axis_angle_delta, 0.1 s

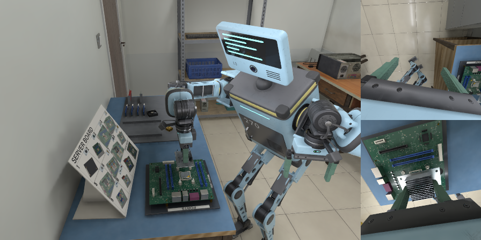R 557 -23 136, 0 0 -100, -47 -88 0, 57. L 380 380 225, -1 0 -100, 71 -71 -1, 110. Base. Camera 1043 647 751, -50 -72 -48, -82 58 -1

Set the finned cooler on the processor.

right position: 0.7 1.2 -2.4; rotation: -0.05 0.07 -1.00 0.6; gripper: 4.7
left position: 0.0 -0.1 0.0
base: 0.0 0.0 0.0
